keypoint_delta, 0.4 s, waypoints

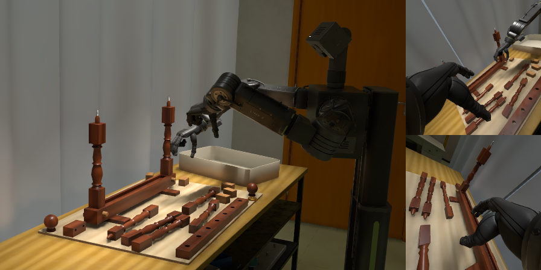R -51 450 1959, -11 98 -19, -89 -18 -42, 57, tips 13 5 105, 20 75 106, 6 75 105, -8 33 56, -18 33 50. L 16 285 1594, 4 92 38, 73 23 -65, 81, tips 13 11 103, 20 -87 105, 5 -90 105, -8 -33 56, -18 -33 50. Base. Camera 658, 1 19 98, 100 -4 0

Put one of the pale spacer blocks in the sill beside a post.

R520542658468498557492503533t500501500i501498500m500497500r500501500l500500501 L500500500t501500500i500499499r500500500l500500500 B500500500
